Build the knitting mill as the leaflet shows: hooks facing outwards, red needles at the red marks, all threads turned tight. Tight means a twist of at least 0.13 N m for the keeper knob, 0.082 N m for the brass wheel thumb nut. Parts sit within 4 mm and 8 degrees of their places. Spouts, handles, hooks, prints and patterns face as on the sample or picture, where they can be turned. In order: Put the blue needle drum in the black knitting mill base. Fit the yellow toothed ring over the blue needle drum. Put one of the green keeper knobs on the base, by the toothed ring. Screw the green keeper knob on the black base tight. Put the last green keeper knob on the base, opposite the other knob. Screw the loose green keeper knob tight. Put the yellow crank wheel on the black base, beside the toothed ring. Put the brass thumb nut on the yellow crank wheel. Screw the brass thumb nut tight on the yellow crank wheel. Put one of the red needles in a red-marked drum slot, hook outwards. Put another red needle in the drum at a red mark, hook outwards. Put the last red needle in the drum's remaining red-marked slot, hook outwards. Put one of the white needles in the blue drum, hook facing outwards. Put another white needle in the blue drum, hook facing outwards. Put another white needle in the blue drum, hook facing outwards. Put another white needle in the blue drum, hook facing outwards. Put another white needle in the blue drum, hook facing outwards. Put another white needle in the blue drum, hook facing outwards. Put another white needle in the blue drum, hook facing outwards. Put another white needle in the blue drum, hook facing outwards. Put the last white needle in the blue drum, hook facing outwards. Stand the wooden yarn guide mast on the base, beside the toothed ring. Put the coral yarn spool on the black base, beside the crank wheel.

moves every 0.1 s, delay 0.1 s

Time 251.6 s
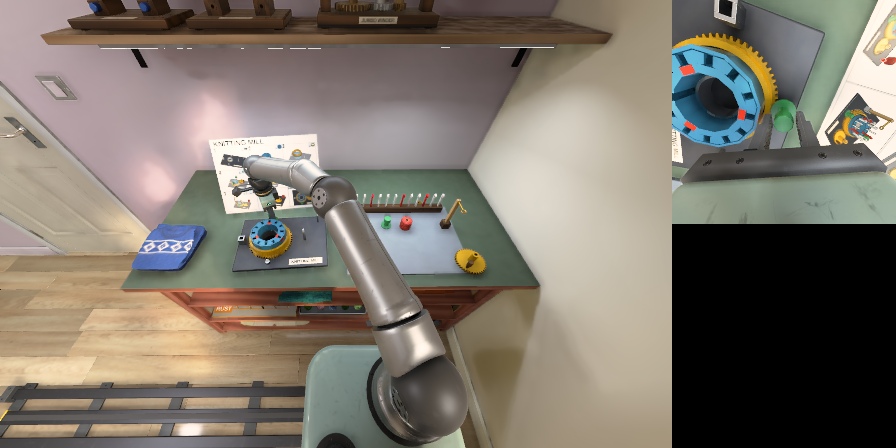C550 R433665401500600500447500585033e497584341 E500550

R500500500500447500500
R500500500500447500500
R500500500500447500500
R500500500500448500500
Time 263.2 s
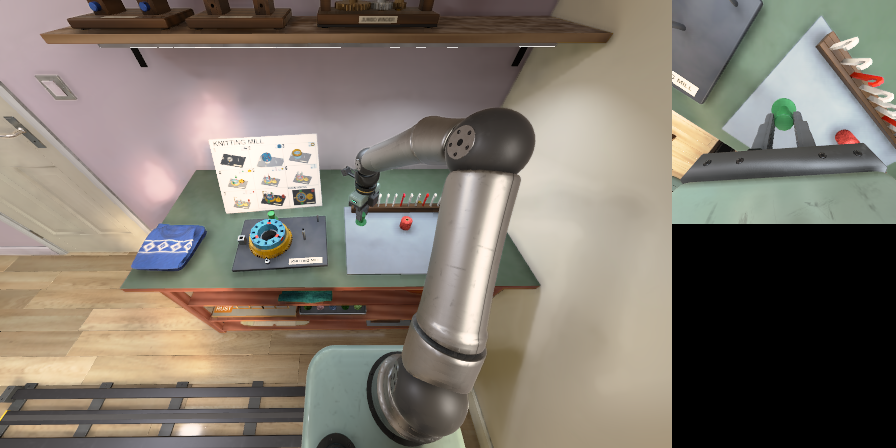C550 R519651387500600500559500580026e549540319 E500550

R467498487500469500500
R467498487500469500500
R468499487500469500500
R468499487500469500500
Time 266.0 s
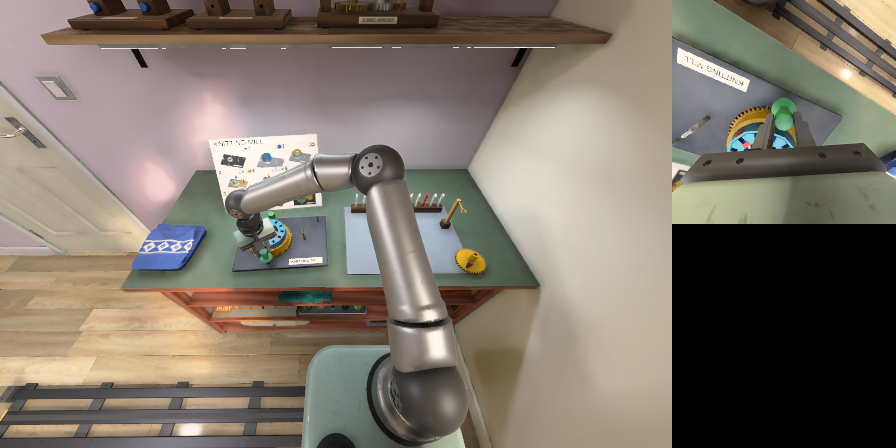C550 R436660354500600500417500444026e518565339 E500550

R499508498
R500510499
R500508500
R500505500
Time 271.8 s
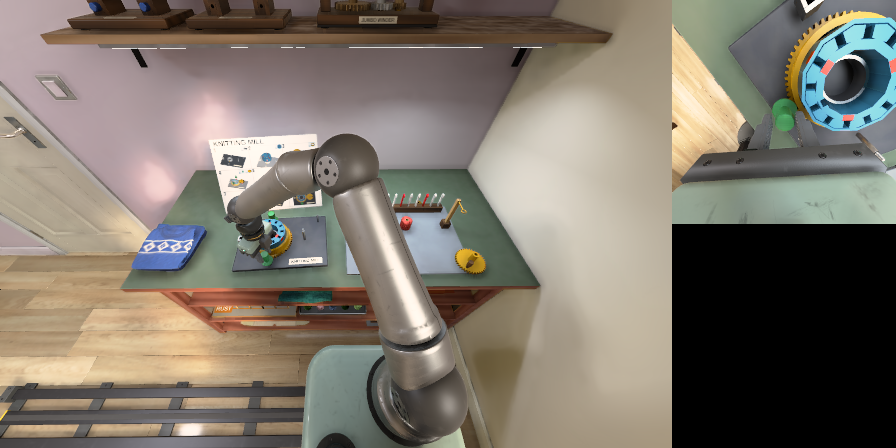C550 R436664353500600500529500596033e502551324 E500550

R500501500501447500500e513511515
R500501500500447500500
R500500500500448500500
R500500500500448500500
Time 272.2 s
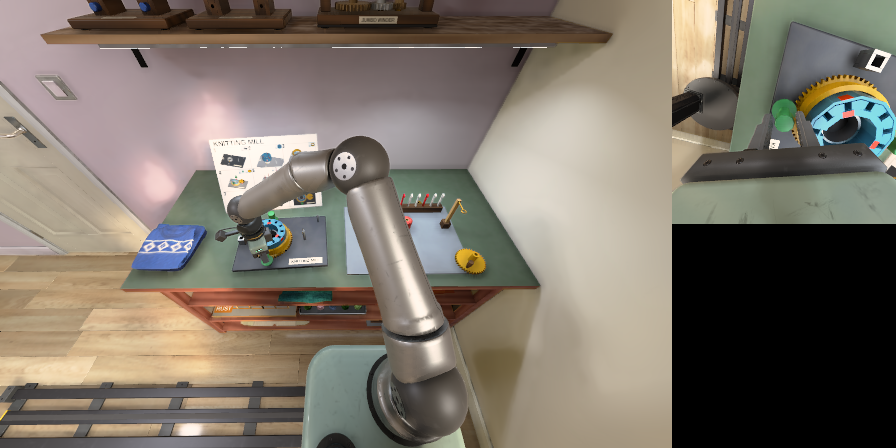C550 R436664353500600500450500587033e508556330 E500550

R500500500500447500500
R500500500500447500500
R500500500500447500500
R500501500500447500500
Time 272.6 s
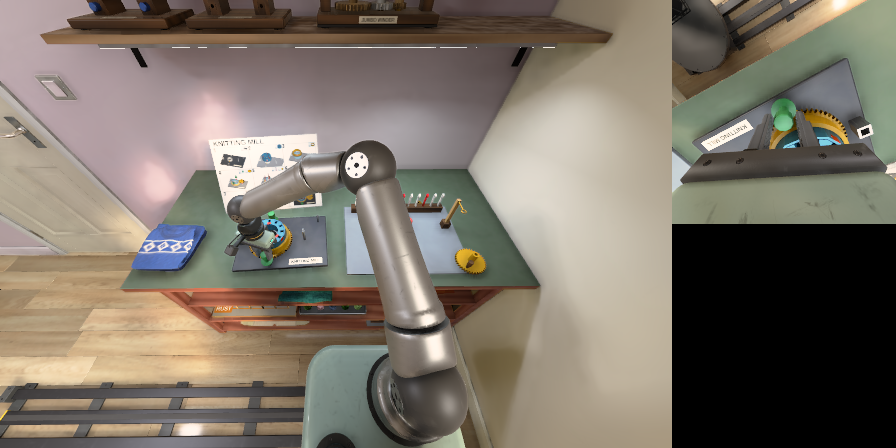C550 R436664353500600500403500525033e513561335 E500550

R500501500500449500500e511515512
R500500500500454500500
R500500500500472500500
hold
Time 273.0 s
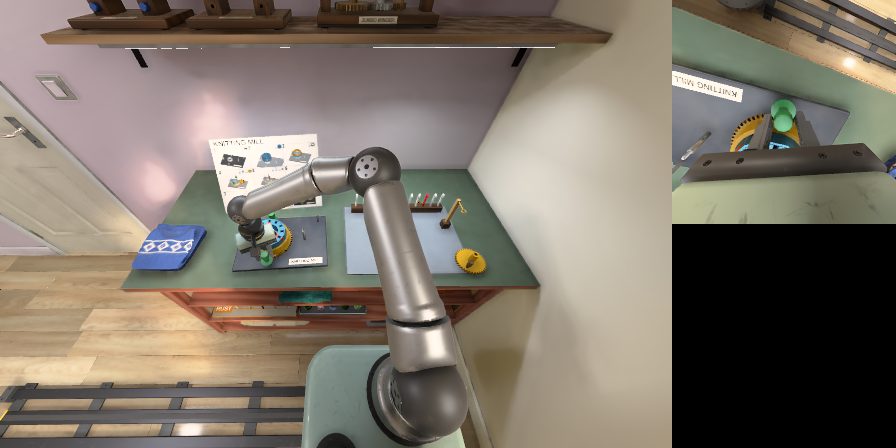C550 R436664353500600500413500451033e517567340 E500550

hold
hold
R500500500500500500490
hold
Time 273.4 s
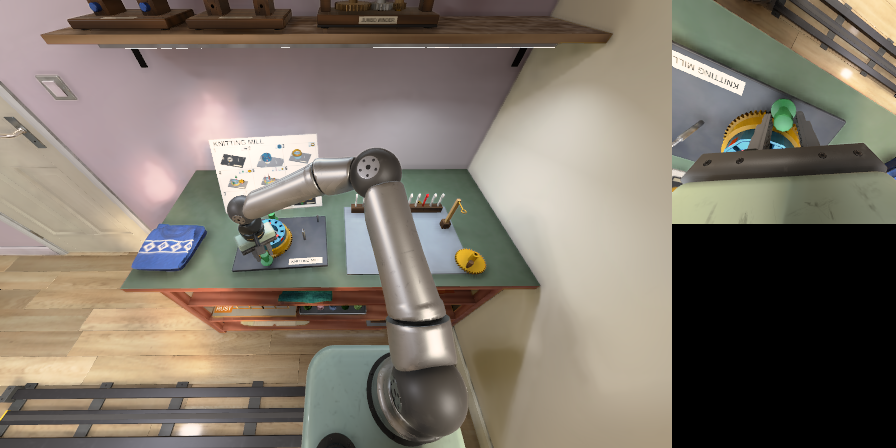C550 R436664353500600501417500444033e517567340 E500550

hold
hold
R499500500500511501496
R500500500499532501500
R500500500499547501500
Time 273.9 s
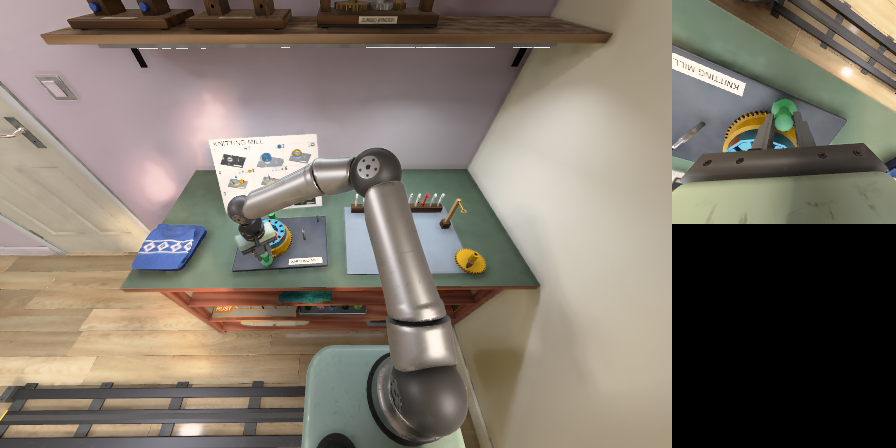C550 R436664353500600501414500449026e517567340 E500550

R500500500500551501500
R500500500500552501500e493489491
R500500500500553501500
R500500501500553501500
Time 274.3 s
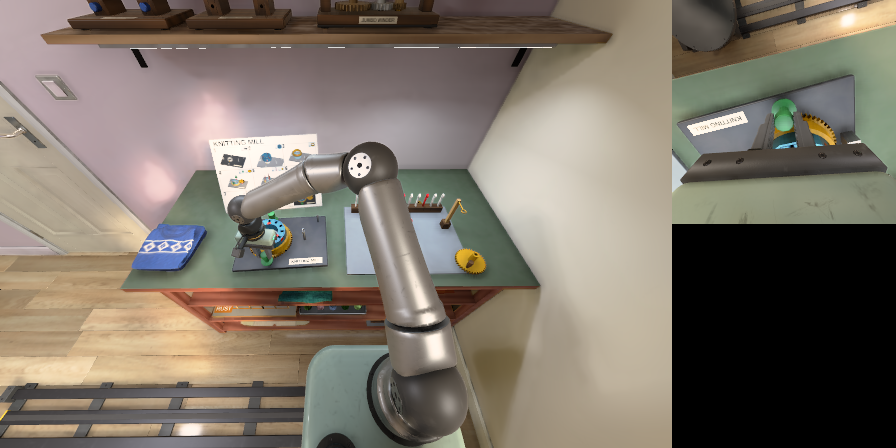C550 R436664353500600500402500521026e513561336 E500550

R500500501500553501500
R500500501501554501500
R500500500501554500500
R500500500501553500500
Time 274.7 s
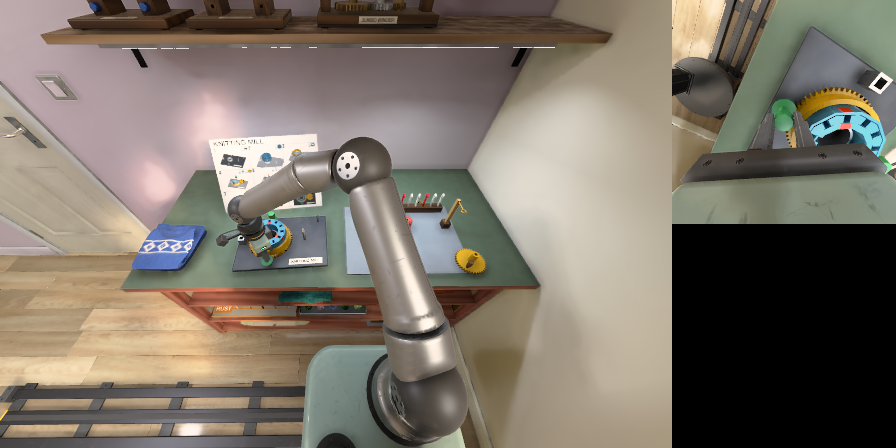C550 R436664353500600500449500586026e508556330 E500550

R500500501501552500500
R500500500501553500500e489492488
R500500500501553500500
R501500500501553500500
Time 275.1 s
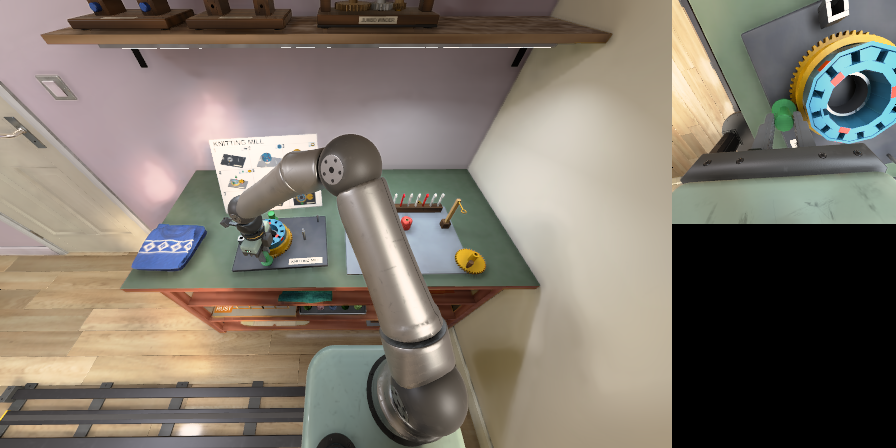C550 R436664353500600500527500596026e503552324 E500550

R501500500501553499500
R500500500500553499500
R500500500500553499500
R500500500500553499500
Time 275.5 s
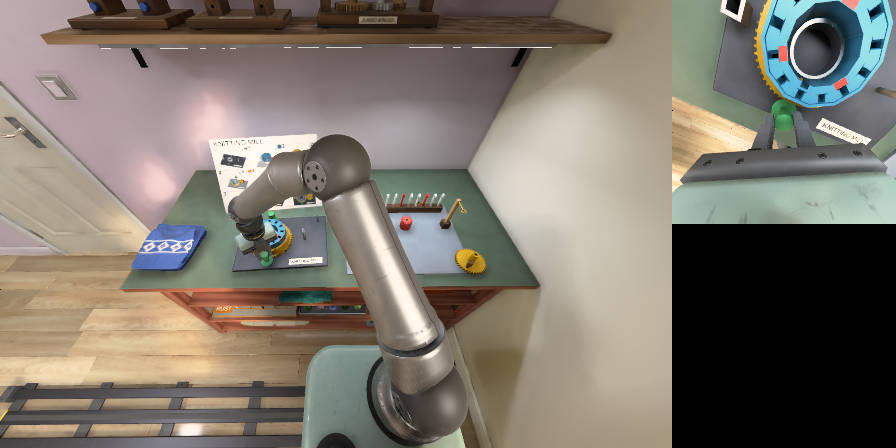C550 R436665353500600500588500547026e497549318 E500550

R500500500500553499500
R500500500500553499500
R500500500500553499500
R500501500500553499500
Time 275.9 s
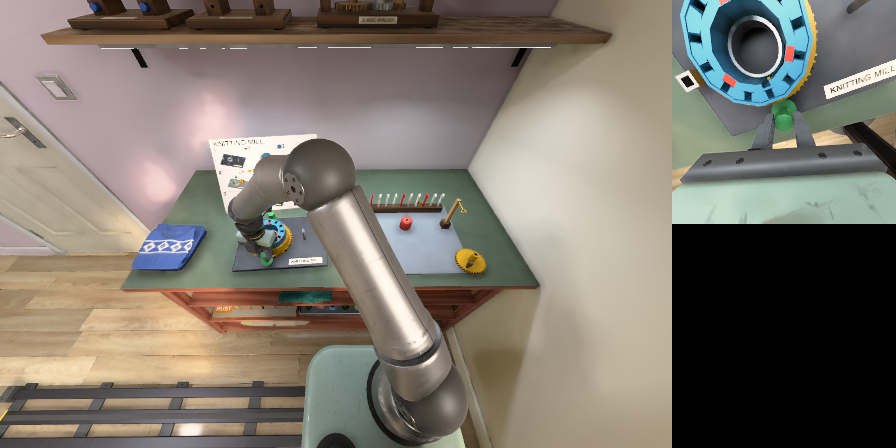C550 R436665353500600500595500469026e491547312 E500550

R500501500500552499500e489500490
R500501500499551499500
R500501500499550500500
R500500500499538500500
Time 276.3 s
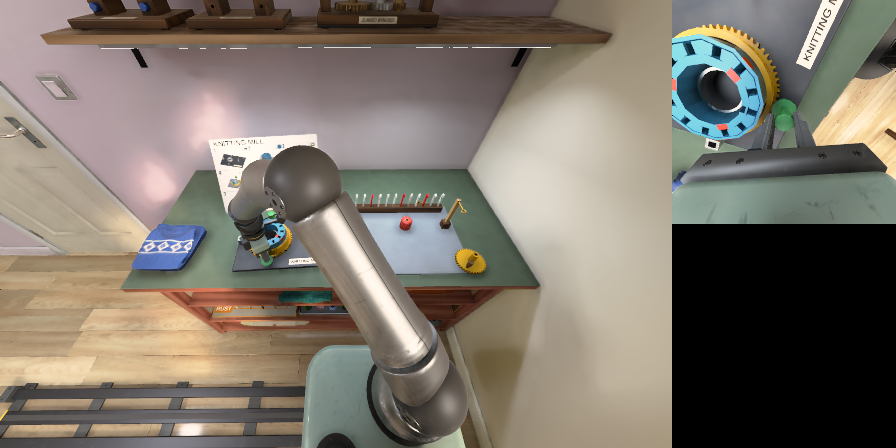C550 R436665353500600500544500410026e486546307 E500550

R500500500499518499500
hold
hold
R500500500499499500510
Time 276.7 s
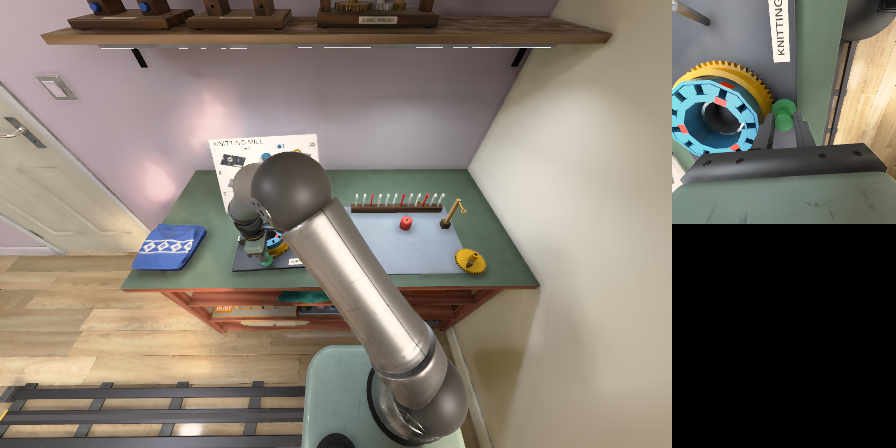C550 R436665353500600500510500401026e484547304 E500550

R500500500499499500507
hold
hold
hold
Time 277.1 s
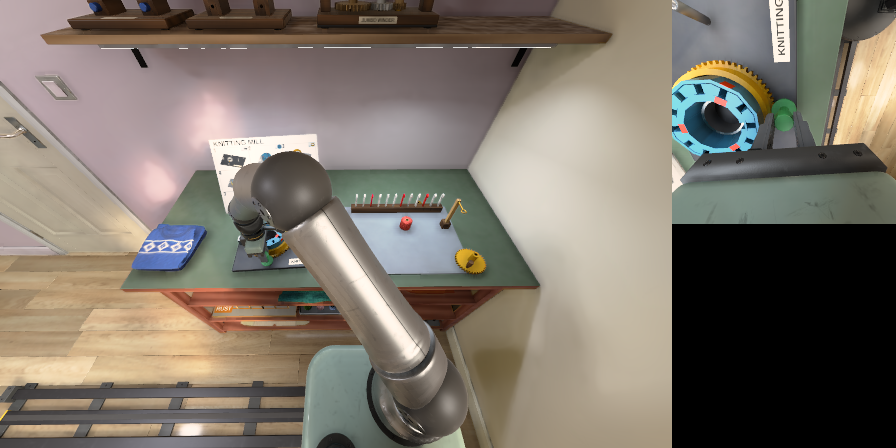C550 R436665353500600500511500401033e484547304 E500550

hold
R500501500500497500500
R500501500500479500500
R500500499500459500500
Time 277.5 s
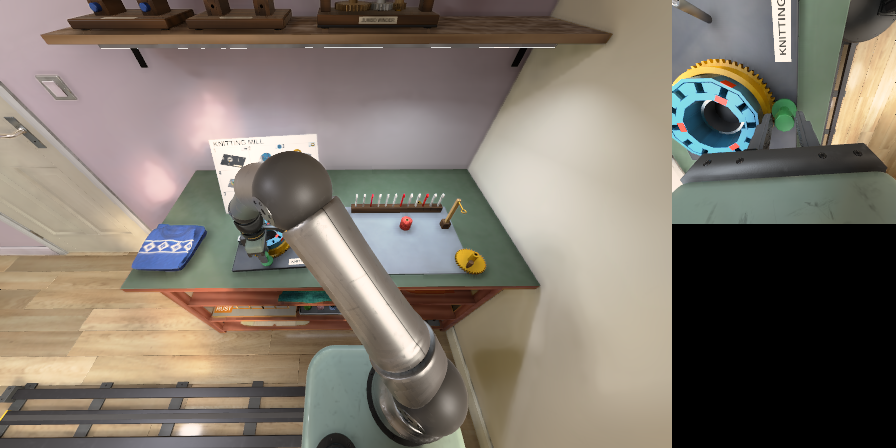C550 R436665353500600500517500401033e484547305 E500550

R501500500500450500500
R500500500500448500500
R500500500500447500500
R500500500500447500500
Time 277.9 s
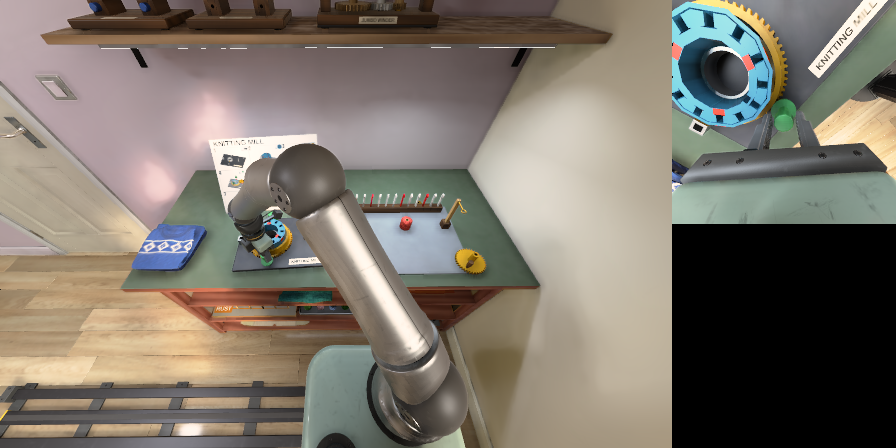C550 R436665353500600500580500440033e488547309 E500550

R500500500500447500500
R500500501500447500500
R500500501500447500500
R500500500500447500500e515505516
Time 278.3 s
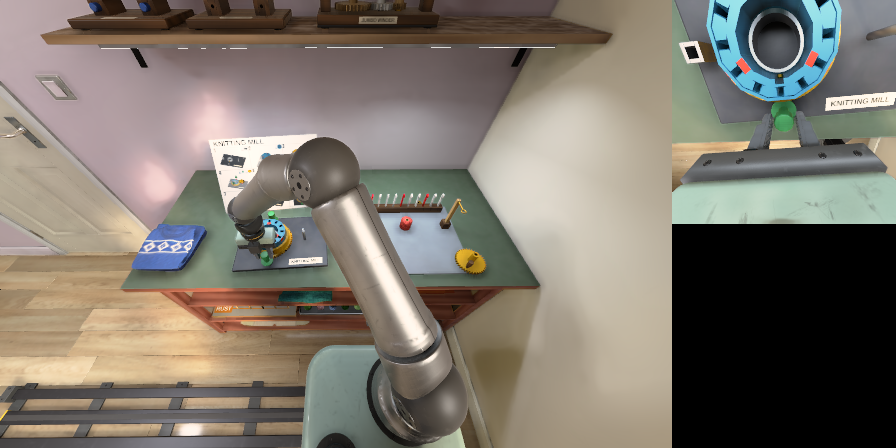C550 R436665353500600500599500517033e494548315 E500550

R500500500500447500500
R500500500500447500500
R500500500500448500500
R500500500500447500500
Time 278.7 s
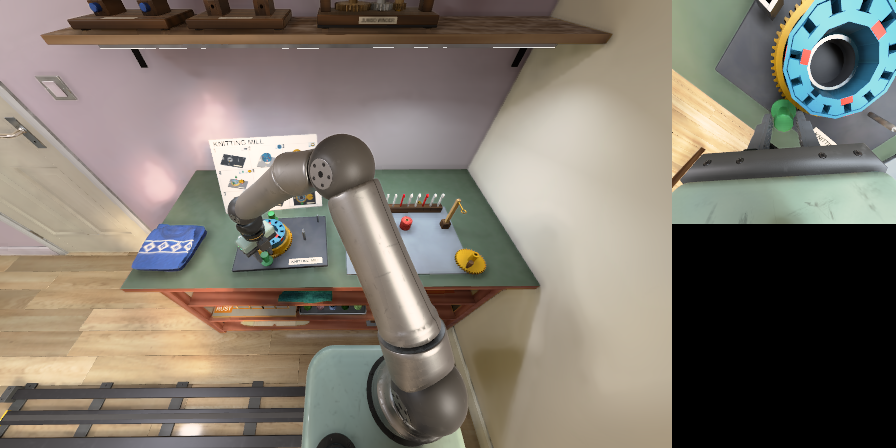C550 R436665353500600501556499583033e500550321 E500550

R500500500500447500500
R500500500500447500500
R500501500500447499500
R500500500500447500500e513512515
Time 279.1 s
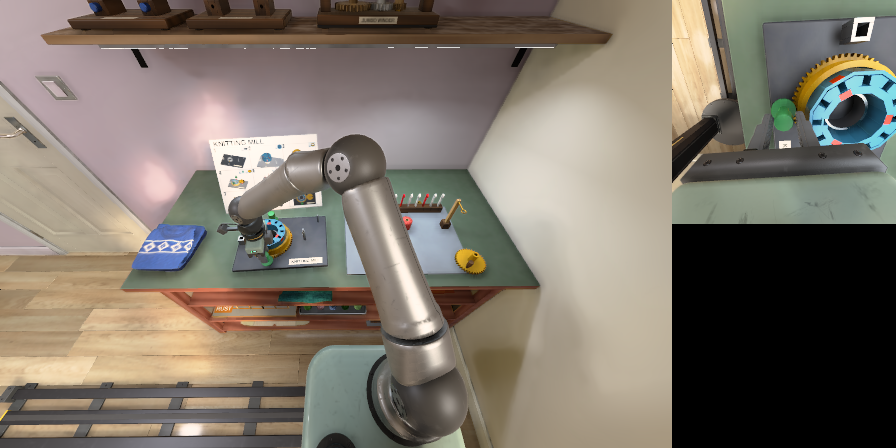C550 R436665353500600501479499598033e505553327 E500550

R500500499500447500500
R500500500500447500500
R499500500500447500500
R500500500500447500500
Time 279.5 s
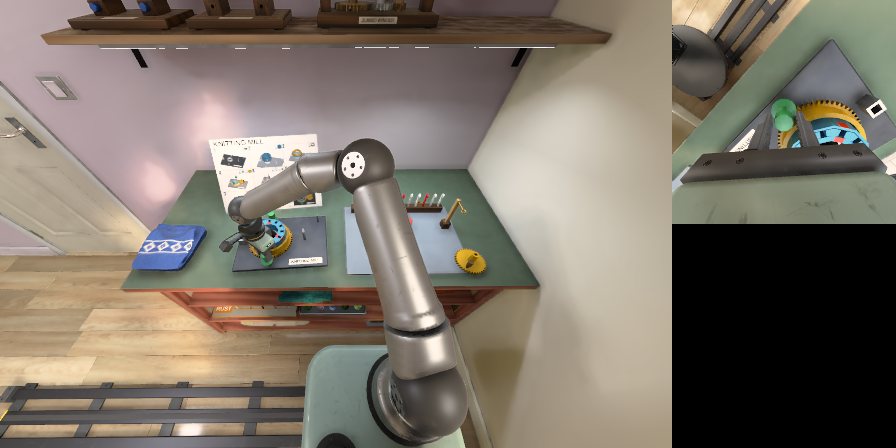C550 R436665353500600500414499552033e511558333 E500550

R500500500500447500500e512515513
R500501500500447500500
R500501500500449500500
R500500499500454500500
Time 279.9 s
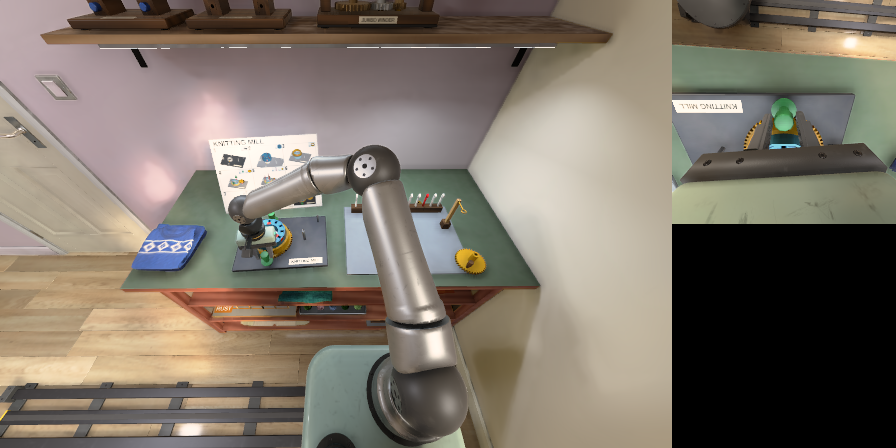C550 R436665353499600500403500474033e515564338 E500550

R500500500500472500500
hold
hold
hold
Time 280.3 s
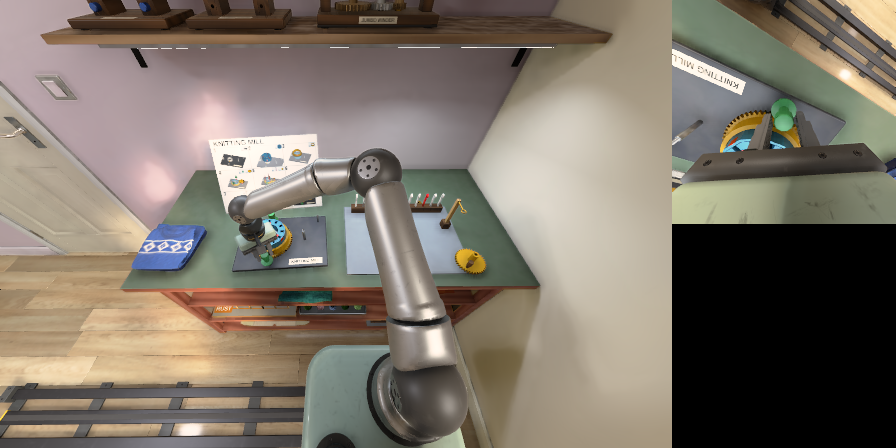C550 R436665353500600500418500443033e517567341 E500550

R500500500500500500490
hold
hold
hold
R500500500500512500500
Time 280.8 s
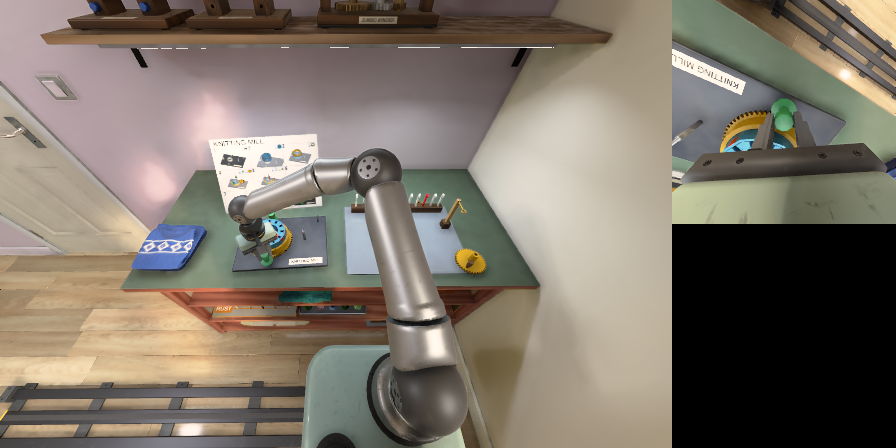C550 R436665353500600500418500443026e517567341 E500550

R500500500500532500496e496494496
R500500500500546500500
R500500500500551500500
R500500500500553500500
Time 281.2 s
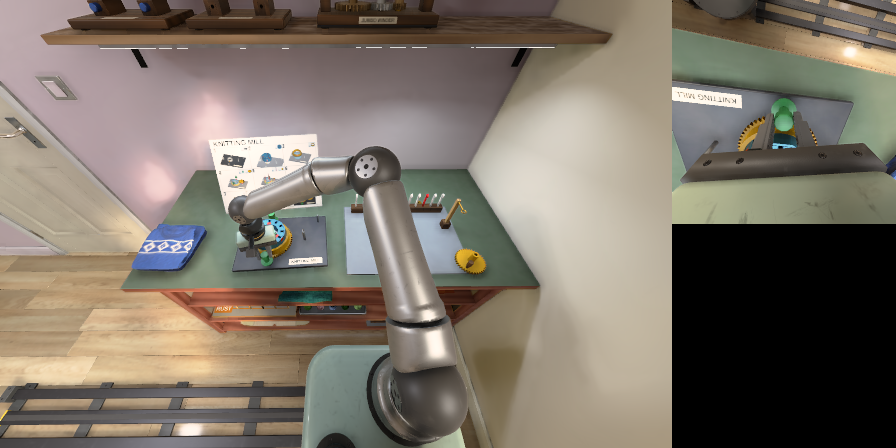C550 R436665353499600500402499481026e516565339 E500550

R500500500500553500500
R500500500500553500500
R500500500500553500500
R500500500500553500500e490491489
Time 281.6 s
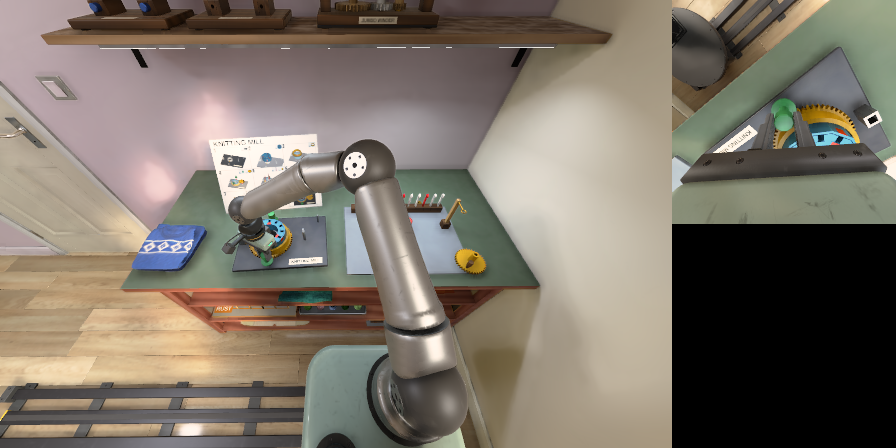C550 R436665353500600500418500558026e511558333 E500550

R500500500500553500500
R500500500500553500500
R500500500500554500500
R500500500500553500500
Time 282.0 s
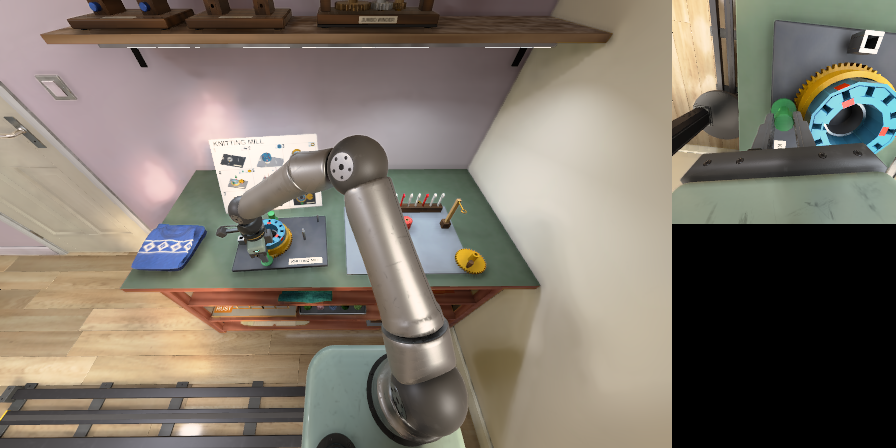C550 R436665353500600500486500599026e506554328 E500550

R500500500500553500500
R500500500500553500500
R500500500500553500500
R500500500500553500500
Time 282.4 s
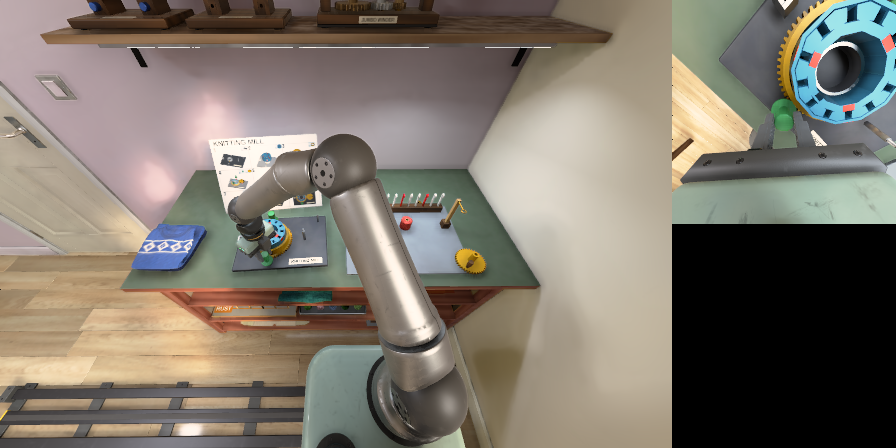C550 R436665353500600500562500578026e500550321 E500550

R500500500500553500500
R500500500500553500500e490496489
R501500500500553500500
R501500500500553500500
